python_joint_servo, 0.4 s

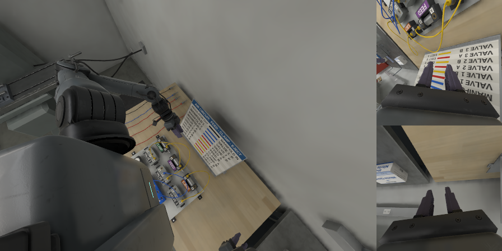R joints -49 22 -5 130 7 -38 4, 299 -276 216, 68 1 -73, -18 97 -16, 31. L joints -51 57 9 118 -43 -1 60, 229 300 197, 25 -58 -77, 45 78 -44, 31. Torso joints 737. Base. Head 68 69. Camera 181 52 964, 14 34 -93, 93 -37 0
right.servo_j([-0.857, 0.393, -0.088, 2.269, 0.120, -0.656, 0.075])
right.gripper.move(0.031)
left.servo_j([-0.883, 0.992, 0.164, 2.060, -0.755, -0.022, 1.051])
left.gripper.move(0.031)
torso.move(0.737)
base.move(0.000, 0.000, 0.000)
head.move(1.186, 1.201)

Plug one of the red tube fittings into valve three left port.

right.servo_j([-0.858, 0.392, -0.088, 2.269, 0.121, -0.656, 0.074])
left.servo_j([-0.876, 1.161, 0.127, 1.847, -1.076, 0.257, 1.321])
head.move(1.185, 1.201)
